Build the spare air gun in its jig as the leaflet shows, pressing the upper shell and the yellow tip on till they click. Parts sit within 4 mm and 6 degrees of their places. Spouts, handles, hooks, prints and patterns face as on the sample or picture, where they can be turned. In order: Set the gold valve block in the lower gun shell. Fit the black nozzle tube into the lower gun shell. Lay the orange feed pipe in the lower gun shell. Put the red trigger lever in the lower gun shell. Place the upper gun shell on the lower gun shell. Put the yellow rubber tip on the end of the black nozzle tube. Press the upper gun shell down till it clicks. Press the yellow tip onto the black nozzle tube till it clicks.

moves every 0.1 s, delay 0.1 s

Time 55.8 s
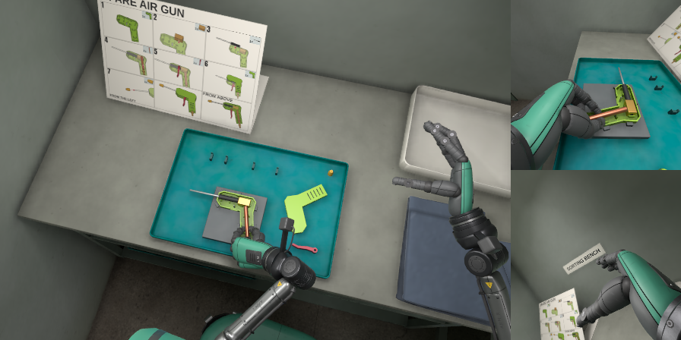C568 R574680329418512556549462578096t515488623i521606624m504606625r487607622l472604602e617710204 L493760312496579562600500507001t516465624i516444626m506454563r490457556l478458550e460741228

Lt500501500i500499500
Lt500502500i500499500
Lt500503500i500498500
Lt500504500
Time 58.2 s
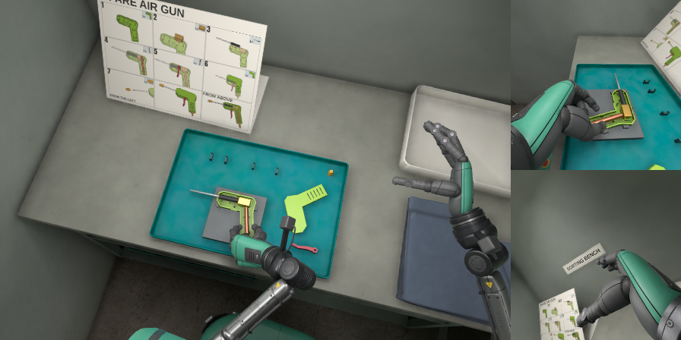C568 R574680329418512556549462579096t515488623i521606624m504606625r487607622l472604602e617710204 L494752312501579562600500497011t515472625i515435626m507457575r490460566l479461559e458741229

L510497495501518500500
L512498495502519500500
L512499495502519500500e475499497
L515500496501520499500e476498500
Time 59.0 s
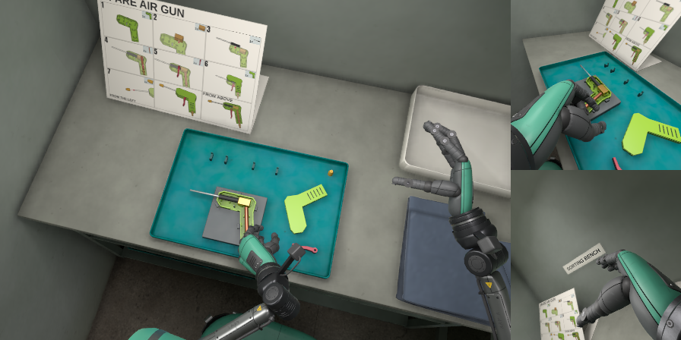C568 R574680329418512556549462579096t515488623i521606624m504606625r487607622l472604602e617710204 L508752309535576555584501446012t515472625i515434626m507457575r490460566l479461559e441740229

L526500504501519499500
L525500504501520499500
L522500504501520499500e486497514
L519501503501520498500e484496515
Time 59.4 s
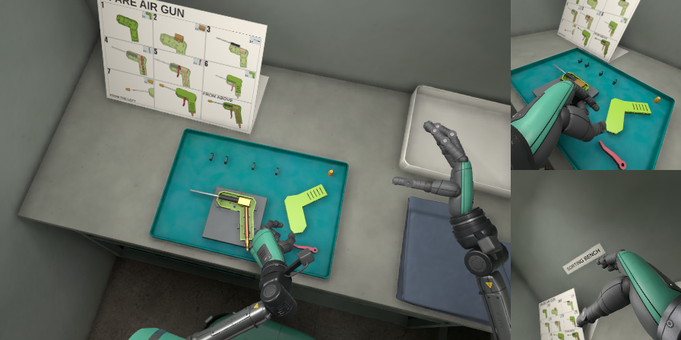C568 R574680329418512556549462578096t515488623i521606624m504606625r487607622l472604602e617710204 L519752311549575544566501425012t515472625i515434626m507457575r490460566l479461559e438739233

L517501503501519498500e482494514
L515502501501519498500e482493513
L513502500501520499500
L508505497501520499500
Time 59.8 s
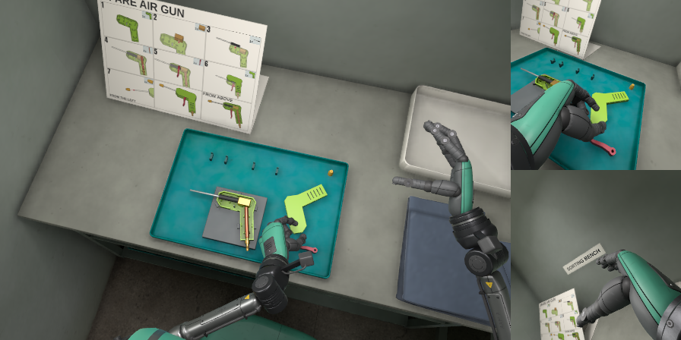C568 R574680329418512556549462578096t515488623i521606624m504606625r487607622l472604602e617710204 L526753311561573530543501410012t515472625i515434626m507457575r490460566l479461559e431737239

L504505494501519498500
L500506490500519498500
L497506487500519498500
L495506485500516499500
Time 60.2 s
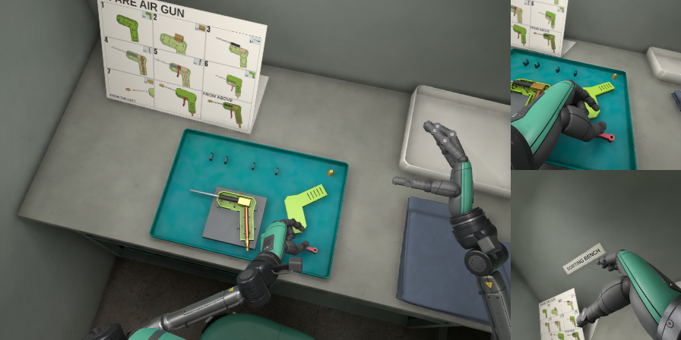C568 R574680329418512556549462579096t515488623i521606624m504606625r487607622l472604602e617710204 L527755307569572512517501401012t515472625i515434626m507457575r490460566l479461559e419731243

L495506485500512499500
L496505486
L496504487
L498502492
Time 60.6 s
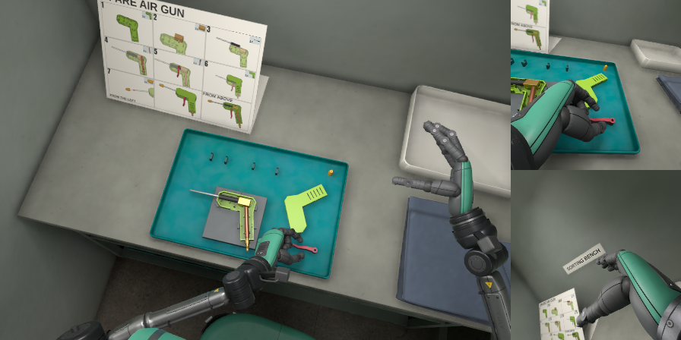C568 R574680329418512556549462579096t515488623i521606624m504606625r487607622l472604602e617710204 L525757301570571505506501400012t515472625i515434626m507457575r490460566l479461559e413728242

L499501497
hold
hold
L502501503e501500506
L505504506
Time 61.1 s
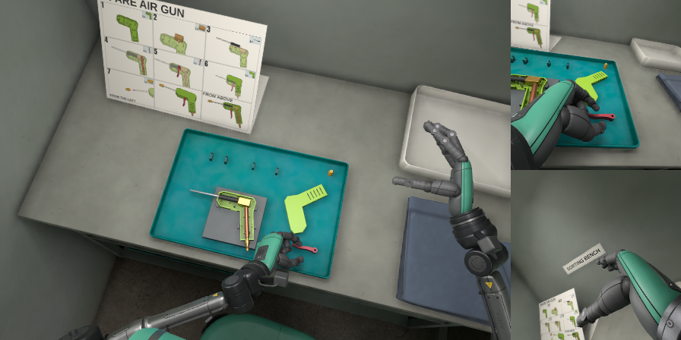C568 R574680329418512556549462579096t515488623i521606624m504606625r487607622l472604602e617710204 L525758300570571505506501400012t515472625i515434626m507457575r490460566l479461559e413727242

L508509508499500500500
L510513509
L507515507
L503515503
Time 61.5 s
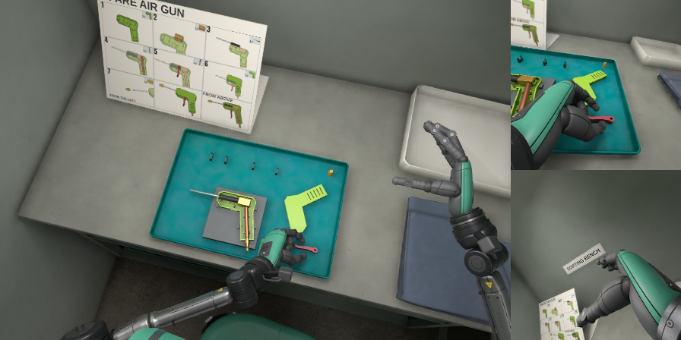C568 R574680329418512556549462578096t515488623i521606624m504606625r487607622l472604602e617710204 L528762303570571504506500400012t515472625i515434626m507457575r490460566l479461559e417730244

L500511500
L499507499
L500503500
hold
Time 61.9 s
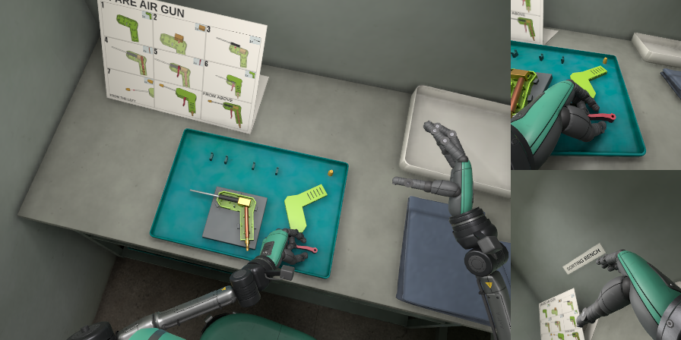C568 R574680329418512556549462578096t515488623i521606624m504606625r487607622l472604602e617710204 L528766303570571504506500400012t515472625i515434626m507457575r490460566l479461559e417730243

L500500500
hold
Lt500495500i501504500
Lt500493500i501507500
hold
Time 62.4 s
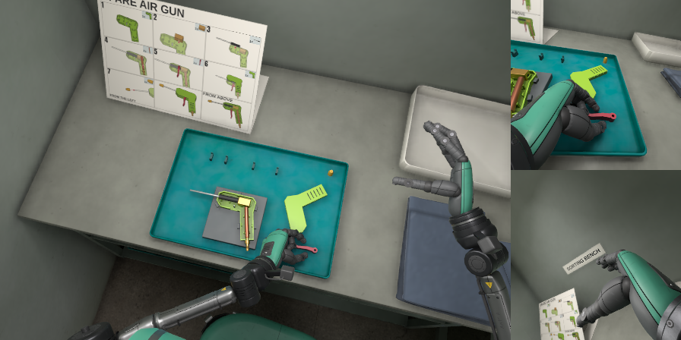C568 R574680329418512556549462578096t515488623i521606624m504606625r487607622l472604602e617710204 L528766303570571504506500400007t515469625i516437626m507457575r490460566l479461559e417730243

Lt500494500i501507500
Lt500495500i501507500
Lt500495500i501506500
Lt499498499i500505499
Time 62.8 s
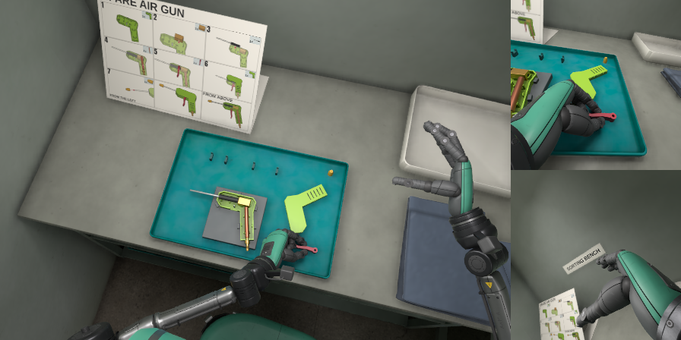C568 R574680329418512556549462578096t515488623i521606624m504606625r487607622l472604602e617710204 L528766303570571504506500400000t516464625i516444627m507457575r490460566l479461559e417730243

Lt500493497i501507497m500500499r500500499
Lt501488495i502512495m500500497r500500497l501499498
Lt501483494i502514494
L500500500t501485495i502514494m500500497r500500497l501500497
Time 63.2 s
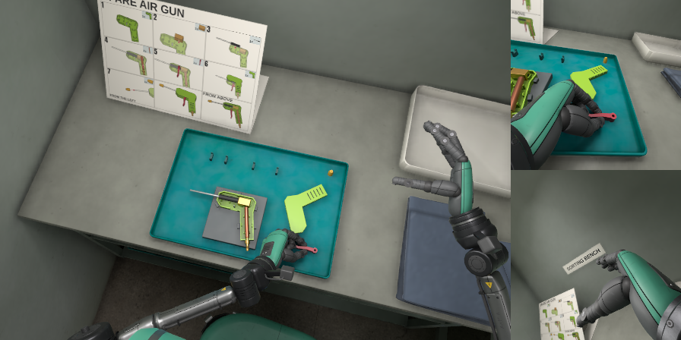C568 R574680329418512556549462579096t515488623i521606624m504606625r487607622l472604602e617710204 L528766303570571504506500400000t515462624i516445626m507457572r490459564l479460558e417730243

Lm500500497r500500497l501500497
Lm500500497
Lm500500497r500500497l500500498
Lm500500497r500500497l500500498
L500499500
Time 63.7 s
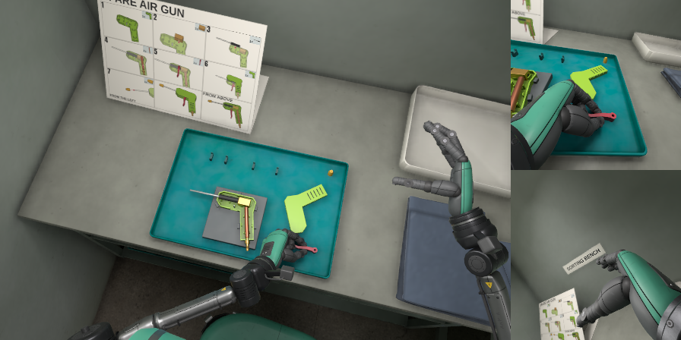C568 R574680329418512556549462578096t515488623i521606624m504606625r487607622l472604602e617710204 L528766304570571504506500400000t515462624i516445625m507456568r490460560l479461555e417730242

L500493500m500500497r500499497l500499498
L500487500500499500500
L499482501500495500500m500500497l500499498
L499480502500490500500
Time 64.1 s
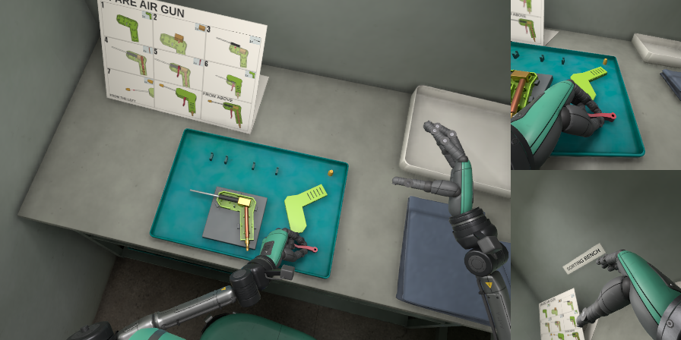C568 R574680329418512556549462579096t515488623i521606624m504606625r487607622l472604602e617710204 L528763304570571505508500400000t515462624i516445625m507456565r490459557l479460552e418731242

L500480506500485500500m500499498r499499499l500499499e518511490
L501481511500482500500e526514491
L499484513500480500500e528514490
L494488513500480500500
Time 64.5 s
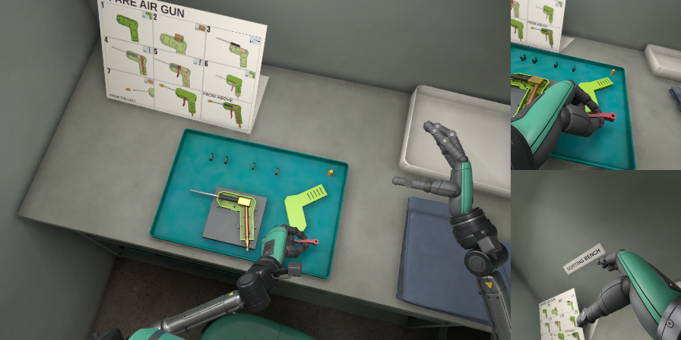C568 R574680329418512556549462578096t515488623i521606624m504606625r487607622l472604602e617710204 L528754308567571523532500405000t515462624i516445625m507455563r490458556l478459551e427736238

L489491510500480500500
L485494508500480500500
L481496506500480500500
L479497505500480500500
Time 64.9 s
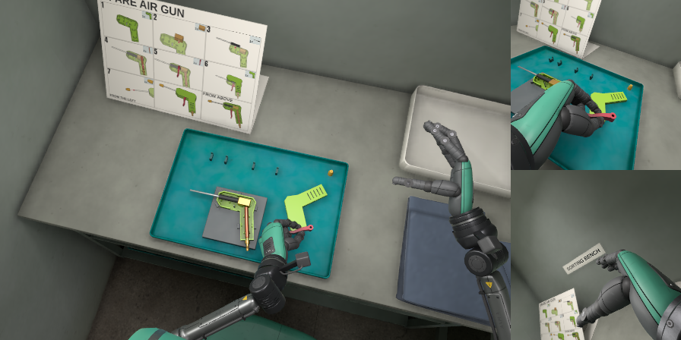C568 R574680329418512556549462578096t515488623i521606624m504606625r487607622l472604602e617710204 L523752312559571538555499416000t515462624i516445625m507455563r490458556l478459551e435739233

L476498503500480500500e510503490
L474499502500480500500
L472500500500480500500
L471500499500480500500
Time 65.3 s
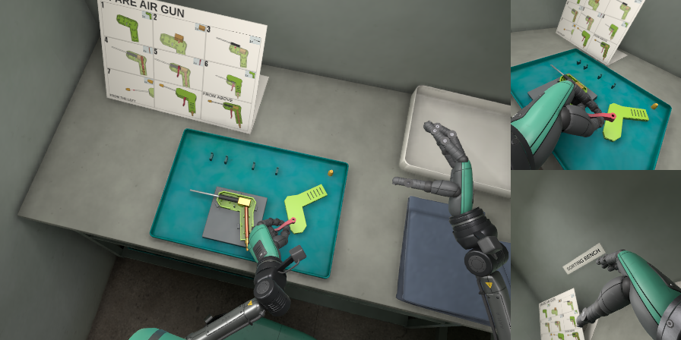C568 R574680329418512556549462579096t515488623i521606624m504606625r487607622l472604602e617710204 L510751314545571555578499438000t515462624i516445625m507455563r490458556l478459551e439740228

L473500501500480501500e506501497
L476500504500480501500e504501509
L479501506500480500500e508502511
L480501508500480500500
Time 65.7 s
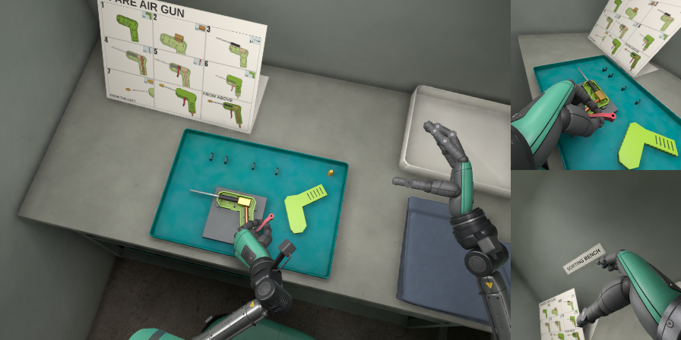C568 R574680329418512556549462578096t515488623i521606624m504606625r487607622l472604602e617710204 L499751315527571565593499462000t515462624i516445625m507455563r490458556l478459551e441740229

L481502508500481500500
L481502508500481500500
L482504508500480500500
L483505508500481500500
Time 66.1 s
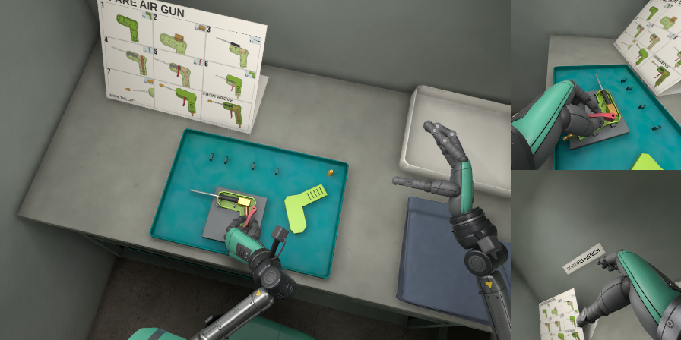C568 R574680329418512556549462578096t515488623i521606624m504606625r487607622l472604602e617710204 L492752318511571570599499485000t515462624i516445625m507455563r490458556l478459551e449741230

L486506507500484501500e520500502
L488506505500487501500
L490506504500491500500
L492506503
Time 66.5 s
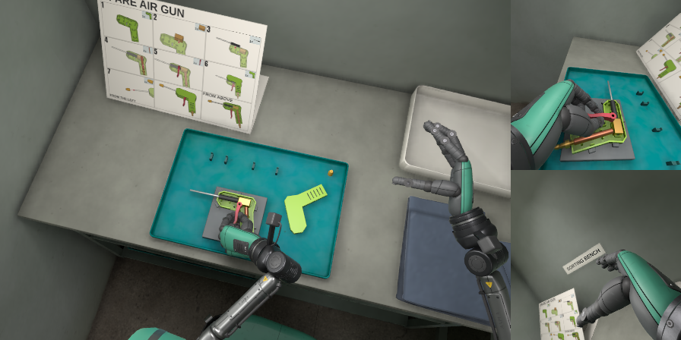C568 R574680329418512556549462578096t515488623i521606624m504606625r487607622l472604602e617710204 L485755321495571571600500508000t515462624i516445625m507455563r490458556l478459551e455741231

L495504502
L498501501500500500500
Lt502485495r500499499
hold
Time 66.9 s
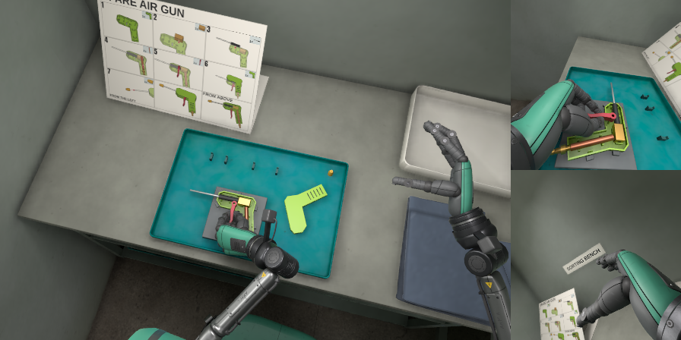C568 R574680329418512556549462579096t515488623i521606624m504606625r487607622l472604602e617710204 L484756321494571571600499509000t515462624i516445625m507455563r490458556l478459551e455741231

hold
L500501500
L500502500
L500504499500499500500
L500506499
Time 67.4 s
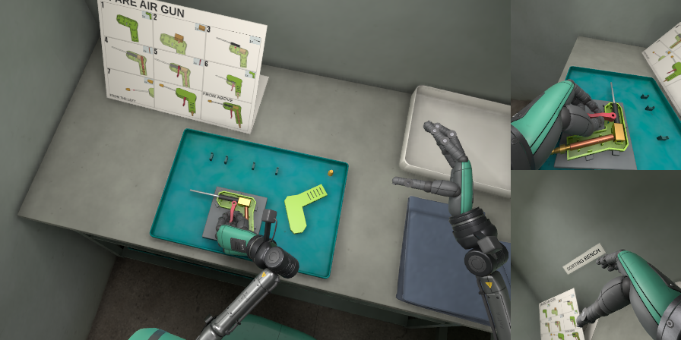C568 R574680329418512556549462579096t515488623i521606624m504606625r487607622l472604602e617710204 L484757321494571571600499509000t515462624i516445625m507455563r490457556l478459551e455741231

L500508500
L500509500
L500508500
L500507500
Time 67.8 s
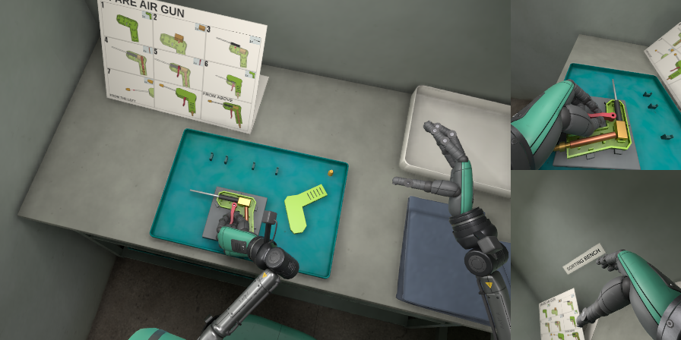C568 R574680329418512556549462579096t515488623i521606624m504606625r487607622l472604602e617710204 L484760321493571570600499510000t515462624i516445625m507455563r490457556l478459551e455741230

L500504500
hold
L500500500
hold
Lt502489496i502511496
Lt501496499i501504499
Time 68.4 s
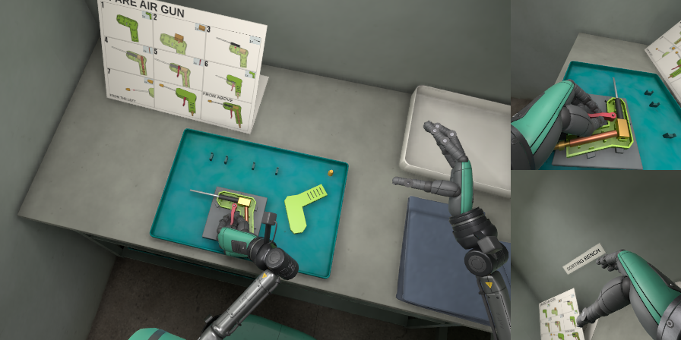C568 R574680329418512556549462578096t515488623i521606624m504606625r487607622l472604602e617710204 L484762321493571571600499510000t515462624i516445625m507455563r490457556l478459551e455741230

Lt500501500i500499500
Lt500501500i500499500
Lt500502500i500498500
Lt500502500i500498500
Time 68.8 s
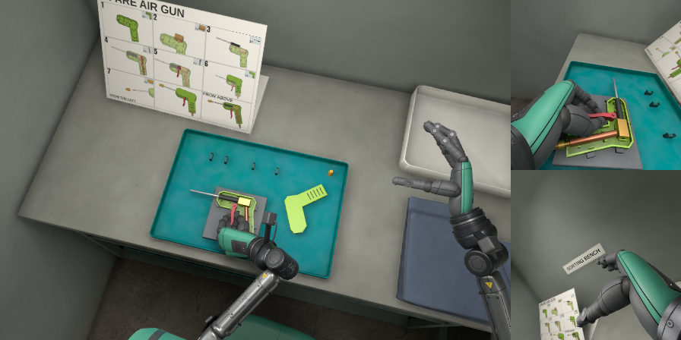C568 R574680329418512556549462578096t515488623i521606624m504606625r487607622l472604602e617710204 L484761321493571570600499510000t515464624i516443626m507455563r490457556l478459551e455741230

Lt500505500i499495500m500500502r500501501l500501501
Lt500505500m500501505r500503503l500501504
Lt499506500m500501504r500502506l500501503
Lt499506501m499501507r500501504l501501506
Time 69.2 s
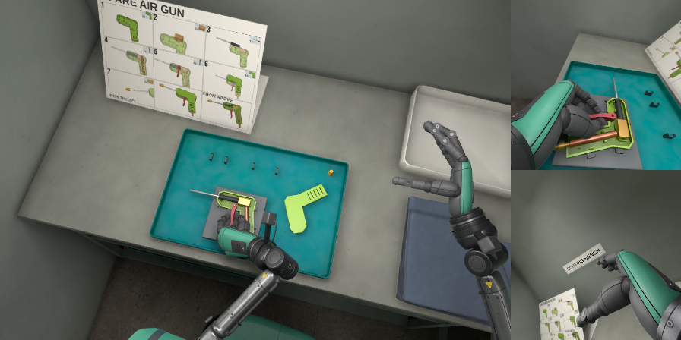C568 R574680329418512556549462579096t515488623i521606624m504606625r487607622l472604602e617710204 L483761321493571571600499510003t516466624i516439626m507456566r490459558l478460553e455741230

Lt499506501r500500503
L500499500t499506501m500500505r500500502l501501504
L499497500t498507501r500500502l500500502
L499493500m500500502r500500502
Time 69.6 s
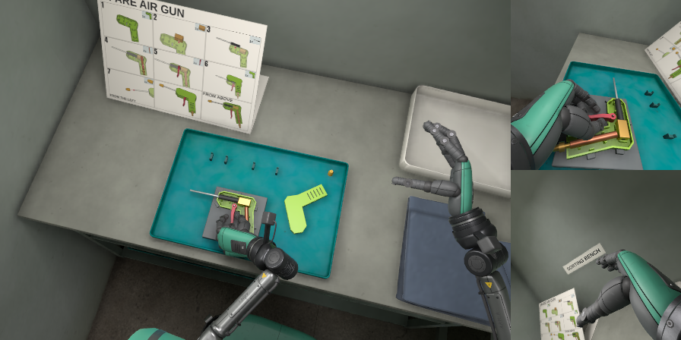C568 R574680329418512556549462579096t515488623i521606624m504606625r487607622l472604602e617710204 L483761321493571570600499510006t515468624i515438626m507457573r490460563l479461559e455741230

L500490499r500500502
L501490499r500500502l501500501
L500491500t501497500r500500502
Lt501496500
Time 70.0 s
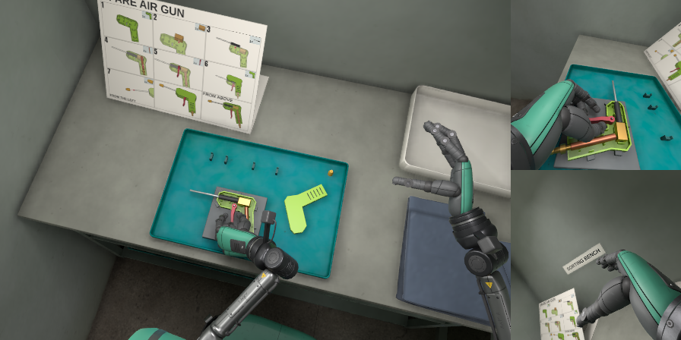C568 R574680329418512556549462578096t515488623i521606624m504606625r487607622l472604602e617710204 L483758321494571570600499510011t514473625i515438626m506457574r490460565l479461559e455741230

Lt501496500
L500499500
Lt500499500
Lt500499500
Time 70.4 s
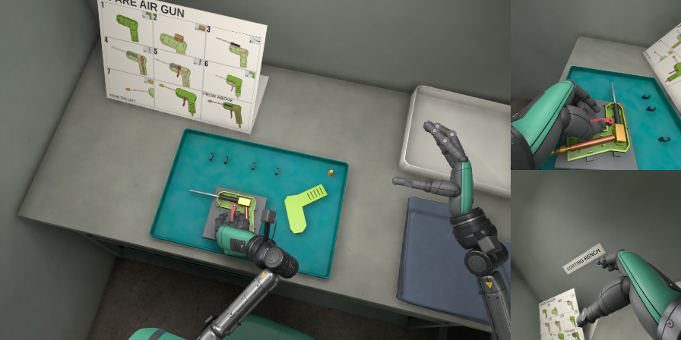C568 R574680329418512556549462579096t515488623i521606624m504606625r487607622l472604602e617710204 L483757321494571570600499510007t515469625i515438626m506457574r490460566l479461560e455741230

hold
L500497500500501500500t500504500i500495500
L500492500t500510500i500490500
L503488501499505500500t500516500i500485500
L509487504498510500500t500514500i499487500e493500506
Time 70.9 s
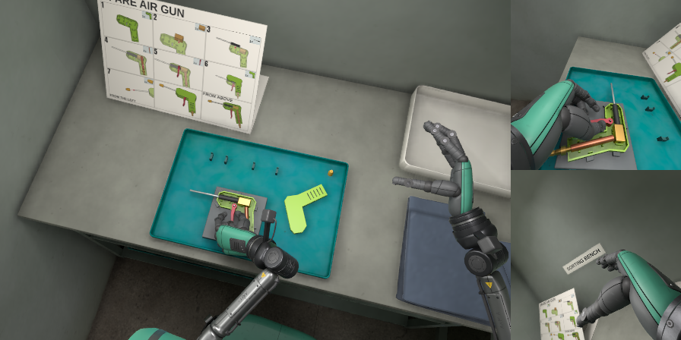C568 R574680329418512556549462579096t515488623i521606624m504606625r487607622l472604602e617710204 L483755321494571570600499509015t515474625i515432626m506457574r490460566l479461560e455741230

L515490506498515500500
L519494508498518500500
L522497509497519500500
L523499510497520501500
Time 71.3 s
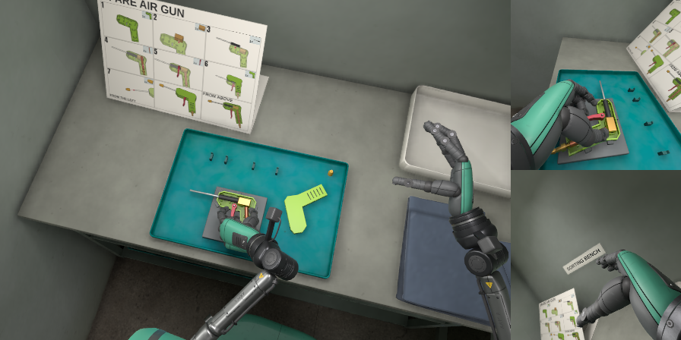C568 R574680329418512556549462578096t515488623i521606624m504606625r487607622l472604602e617710204 L490751324509573568599499487032t515485625i515421626m506457574r490460566l479461560e452741233

L523499510498520501500
L523499510498521501500e484498518
L523499510498520501500e481496524
L523500510497520501500e485496522
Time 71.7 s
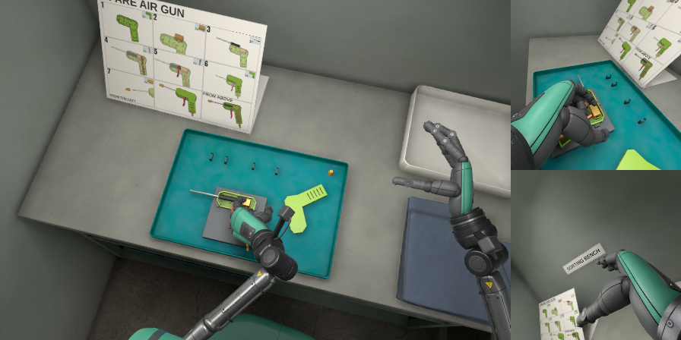C568 R574680329418512556549462578096t515488623i521606624m504606625r487607622l472604602e617710204 L502751328528576559590500456032t515486625i515421626m506457574r490460566l479461560e446740240

L523500510497520501500
L523500510498521502500e498499508
L523500510498520502500e499498508
L523502510498520502500
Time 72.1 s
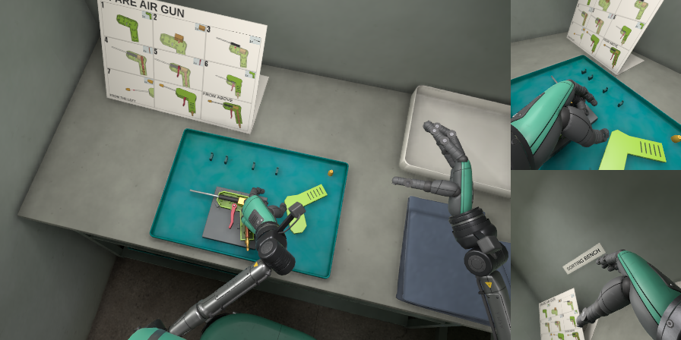C568 R574680329418512556549462578096t515488623i521606624m504606625r487607622l472604602e617710204 L511751332540579547576500435032t515486625i515421626m506457574r490460566l479461560e445739245

L523503510498520502500
L522506510499520502500
L520507509499518502500
L516508507499515502500
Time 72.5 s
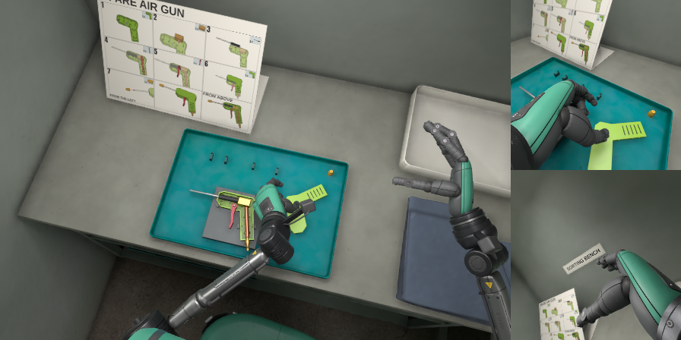C568 R574680329418512556549462579096t515488623i521606624m504606625r487607622l472604602e617710204 L522754336549581531553501415032t515486625i515421626m506457574r490460566l479461560e444737251

L513508506499511501500
L510509504500506500500
L507506502500503500500
L503503500
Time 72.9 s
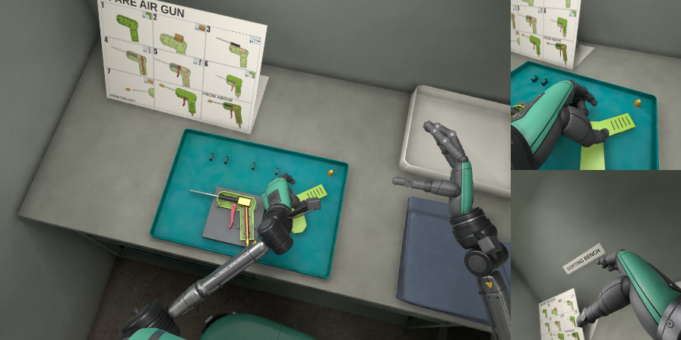C568 R574680329418512556549462578096t515488623i521606624m504606625r487607622l472604602e617710204 L526757337551582525544501410032t515486625i515421626m506457574r490460566l479461560e444737253

hold
hold
L503502499
L507504498
L511509497
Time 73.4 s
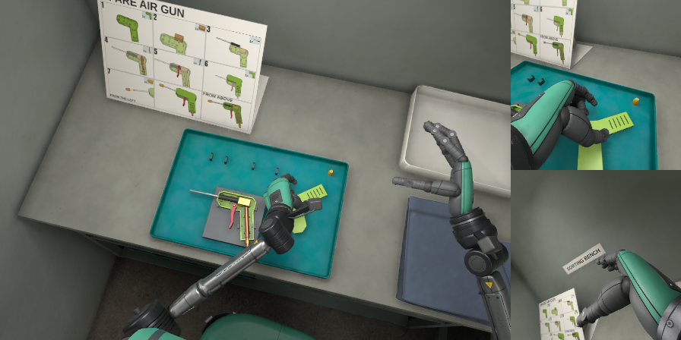C568 R574680329418512556549462578096t515488623i521606624m504606625r487607622l472604602e617710204 L527758337551582525543500410032t515486625i515421626m506457574r490460566l479461560e445737253

L512513496500499499500e507501500
L509515497
L504514499
L500511500
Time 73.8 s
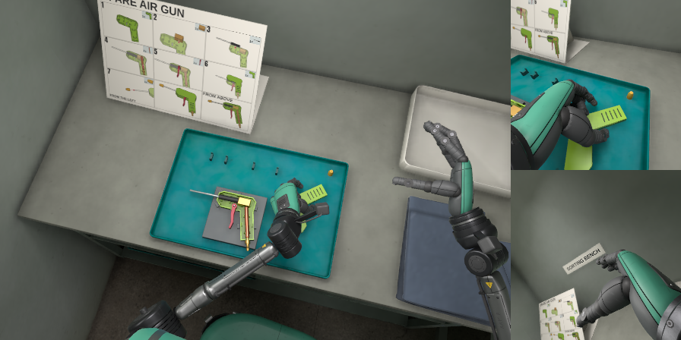C568 R574680329418512556549462579096t515488623i521606624m504606625r487607622l472604602e617710204 L531763336552582525544500410032t515486625i515421626m506457574r490460566l479461560e447737253

L500507499
hold
L500501500
hold
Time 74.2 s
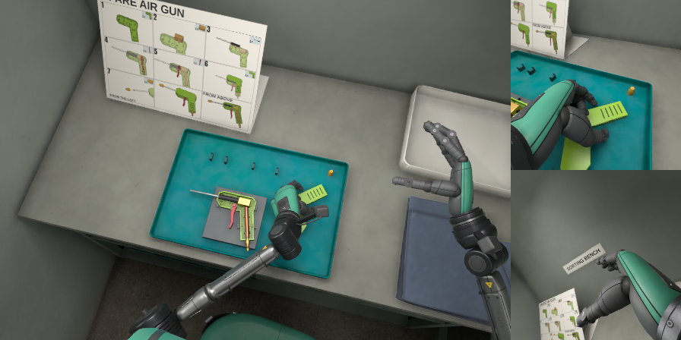C568 R574680329418512556549462578096t515488623i521606624m504606625r487607622l472604602e617710204 L531766336552582525544500410032t515486625i515421626m506457574r490460566l479461560e447737252

hold
Lt500493500i500506500
hold
Li500506500
Lt500495500i500507500
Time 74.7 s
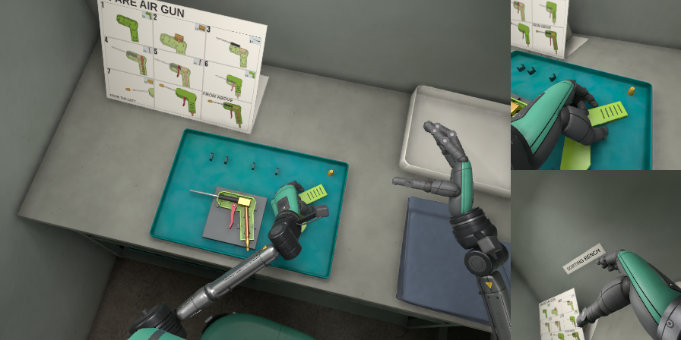C568 R574680329418512556549462578096t515488623i521606624m504606625r487607622l472604602e617710204 L531766336552582525544500410024t515480625i515426626m506457574r490460566l479461560e447737252

Lt500495500i500507500
Lt500495500i500508500
Lt500498499i500503499
Lt501490497i502513496m500500499r500500499l500500499
Lt501479494i503522493m500500497r500500497l500500497
Lt501477494i503522493
